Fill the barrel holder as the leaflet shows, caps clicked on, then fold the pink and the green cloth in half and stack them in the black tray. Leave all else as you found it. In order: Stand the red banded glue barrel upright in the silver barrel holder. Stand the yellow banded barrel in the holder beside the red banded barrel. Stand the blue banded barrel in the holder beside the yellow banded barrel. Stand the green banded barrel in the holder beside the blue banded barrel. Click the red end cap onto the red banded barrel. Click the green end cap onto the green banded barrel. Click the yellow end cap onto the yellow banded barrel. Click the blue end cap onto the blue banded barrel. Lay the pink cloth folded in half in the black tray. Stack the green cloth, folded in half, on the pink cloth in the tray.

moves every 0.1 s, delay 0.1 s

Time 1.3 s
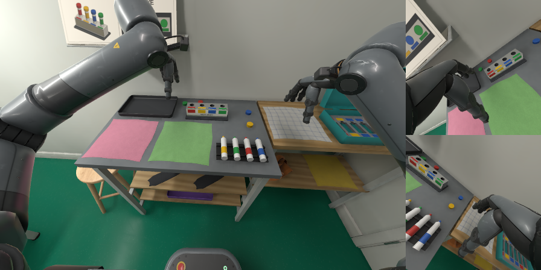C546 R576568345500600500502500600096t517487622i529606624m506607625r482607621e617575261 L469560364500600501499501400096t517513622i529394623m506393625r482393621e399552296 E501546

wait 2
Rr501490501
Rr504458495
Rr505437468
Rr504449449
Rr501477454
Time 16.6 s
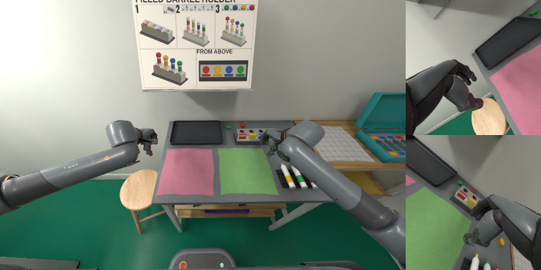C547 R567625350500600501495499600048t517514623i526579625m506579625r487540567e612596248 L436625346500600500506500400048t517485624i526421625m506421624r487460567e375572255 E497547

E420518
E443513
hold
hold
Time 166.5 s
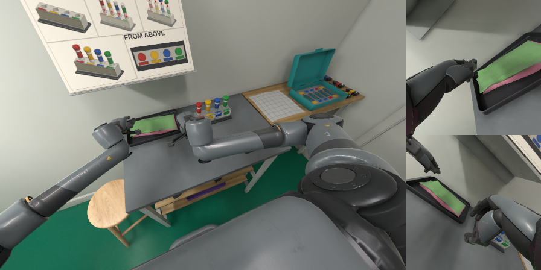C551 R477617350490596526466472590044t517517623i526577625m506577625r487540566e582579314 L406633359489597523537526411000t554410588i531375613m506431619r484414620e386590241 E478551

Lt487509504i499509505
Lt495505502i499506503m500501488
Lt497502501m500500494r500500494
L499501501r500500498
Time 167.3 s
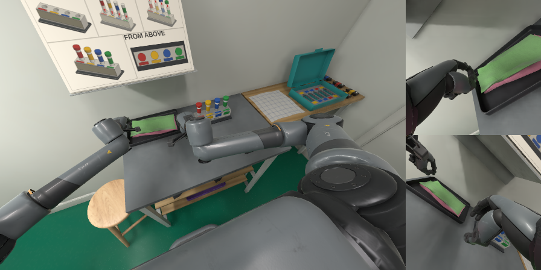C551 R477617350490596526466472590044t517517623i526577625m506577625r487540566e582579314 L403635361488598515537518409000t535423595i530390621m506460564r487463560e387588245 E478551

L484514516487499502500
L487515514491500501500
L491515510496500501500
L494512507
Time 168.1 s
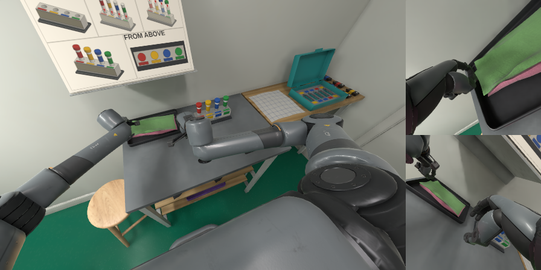C551 R477617350490596526466472590044t517517623i526577625m506577625r487540566e582579314 L395645369485599497537503407000t535423594i530390621m506460564r487463560e395586259 E478551

hold
hold
L499505501
L498510503
L498511502
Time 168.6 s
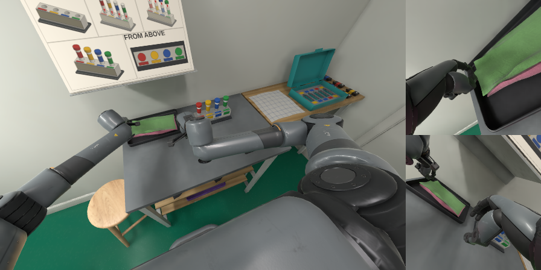C551 R477617350490596526466472590044t517517623i526577625m506577625r487540566e582579314 L394647370485599498537503407000t535423594i530390621m506460564r487463560e395586259 E478551

L498508501
L499506501
hold
L499502502
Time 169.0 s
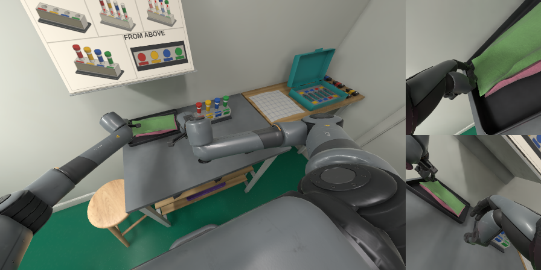C551 R477617350490596526466472590044t517517623i526577625m506577625r487540566e582579314 L394650370485599498537504407000t535423594i530389621m506460564r487463560e397587260 E478551

L498502505
L498501508
L498501509
L498501510i500500499
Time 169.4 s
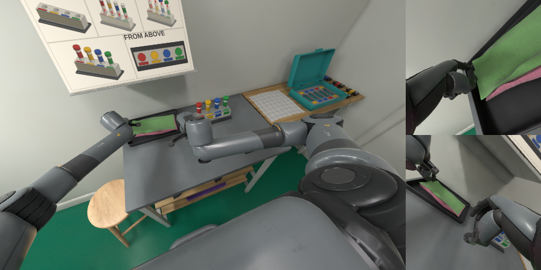C551 R477617350490596526466472590044t517517623i526577625m506577625r487540566e582579315 L393650373485599498537504407000t535423594i530390621m506460564r487463560e398587262 E478551

L497501509
L498501507
L499501505i500501500
L499500503i500500501
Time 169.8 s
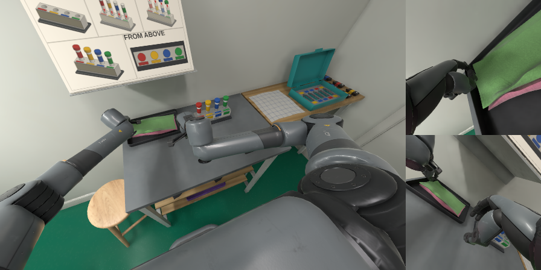C551 R477617350490596526466472590044t517517623i526577625m506577625r487540566e582579314 L392650376485599498537504407000t535423594i530390620m506460564r487463560e402586265 E478551

L500497501
L500491499
L501485498e491492497
L504480494
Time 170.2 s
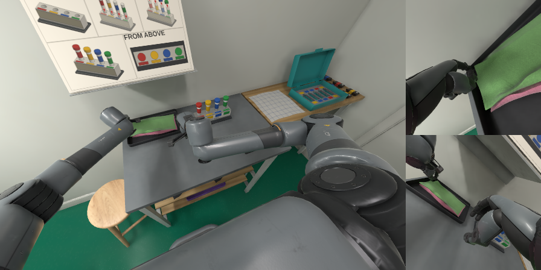C551 R477617350490596526466472590044t517517623i526577625m506577625r487540566e582579314 L392647376485599498537504407000t535423594i530390621m506460564r487463560e402585265 E478551

L506476488
L511475478502500500500
L515474469504500499500
L518478462505500499500
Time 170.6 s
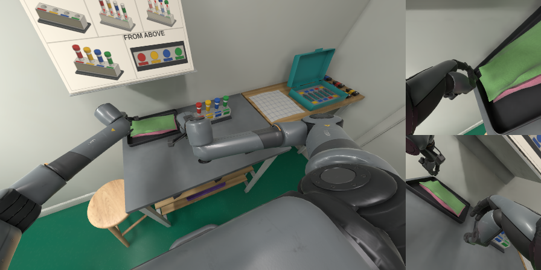C551 R477618350490596526466472590044t517517623i526577625m506577625r487540566e582579314 L396637369485599500537506407000t535423594i530390621m506460564r487463560e394583259 E478551

L519481459506501499500e476501462
L519483458506501499500
L520483458506500499500
L520483459507500498500
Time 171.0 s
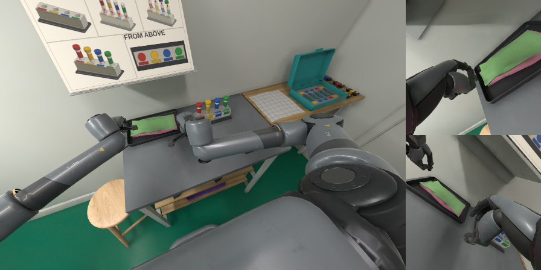C551 R477617350490596526466472590044t517517623i526577625m506577625r487540566e582579314 L404629352486599510536514408000t535423594i530390621m506460564r487463560e384584243 E478551

L519483459507501498500
L519484459506501499500e490496466
L519485460506500499500e492494469
L516488468505500499500
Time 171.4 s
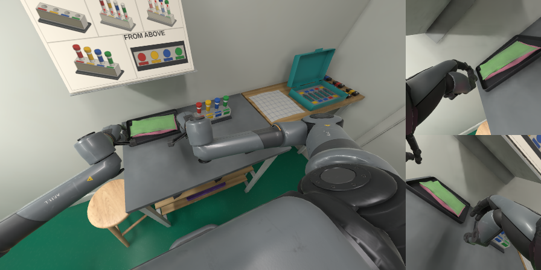C551 R477617350490596526466472590044t517517623i526577625m506577625r487540566e582579314 L413621335488597521536524410000t535423594i530390621m506460564r487463560e379584227 E478551

L511491477503500499500
L505495488
L501499497500500500500
hold
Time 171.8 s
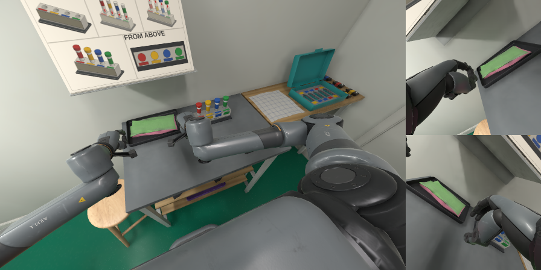C551 R477617350490596526466472590044t517517623i526577625m506577625r487540566e582579314 L417618326489596525536527411000t535423594i530390621m506460564r487463560e377583219 E478551

hold
L495506511498500500500
L489512523495500501500
L483518534493500501500
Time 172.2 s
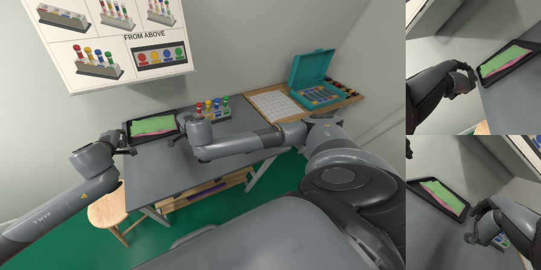C551 R477617350490596526466472590044t517517623i526577625m506577625r487540566e582579315 L415620330488597523536525410000t535423594i530390621m506460564r487463560e377583221 E478551

L480522540492499501500e507502534
L479523543491499501500
L478522543491500501500
L478523542491500501500
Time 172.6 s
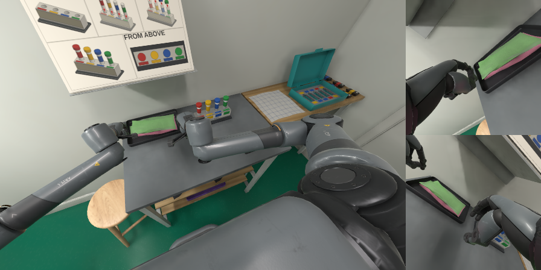C551 R477617350490596526466472590044t517517623i526577625m506577625r487540566e582579314 L407629346487599510537514408000t535423594i530390621m506460564r487463560e381584235 E478551

L479523541492500502500
L481523536494500502500
L484523529496499501500
L488522521e515501520
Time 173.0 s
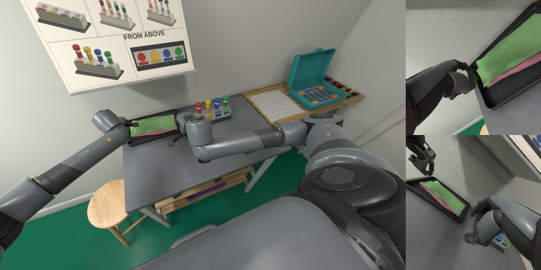C551 R477617350490596526466472590044t517517623i526577625m506577625r487540566e582579314 L398639362485599498537503407000t535423594i530390621m506460564r487463560e389585251 E478551

L492521514
L495518507
L499515502
L500512500
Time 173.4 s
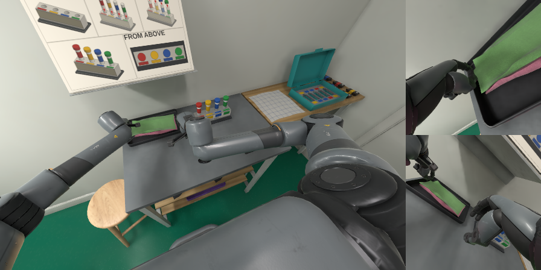C551 R477617350490596526466472590044t517517623i526577625m506577625r487540566e582579314 L395648368485599497538503407000t535423594i530390621m506460564r487463560e395586258 E478551

L500509500
L500505499
hold
Li500501500
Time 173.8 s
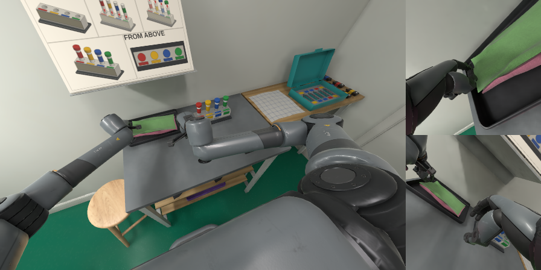C551 R477617350490596526466472590044t517517623i526577625m506577625r487540566e581579315 L395650368485599498538504407000t535423594i530388620m506460564r487463560e396587259 E478551

hold
Li500502500
L499503501i500503501
L498503504
L498503506
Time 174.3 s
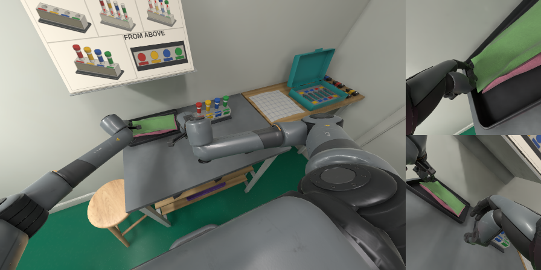C551 R477617350490596526466472590044t517517623i526577625m506577625r487540566e582579315 L395650369485599499538505407000t535423594i530389620m506460564r487463560e396588258 E478551

L497503507i500503501
L498503508
L497503509
L497504508
